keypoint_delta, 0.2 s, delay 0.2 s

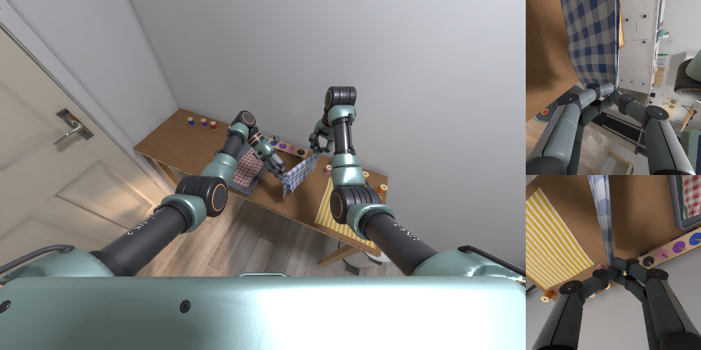R 230 546 490, -1 100 3, -63 -2 78, 0, tips 0 -3 143, 12 6 145, -12 4 144. L 76 546 369, 63 53 -57, 34 -84 -42, 0, tips 0 4 142, 12 -7 145, -12 -6 145. Base. Head 0 56. Camera 744, 0 83 56, 100 0 0

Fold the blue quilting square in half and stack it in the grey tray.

R500500500t500517490i500484492m500487494 L500501500t500484491i500514494m500514493 B535466623
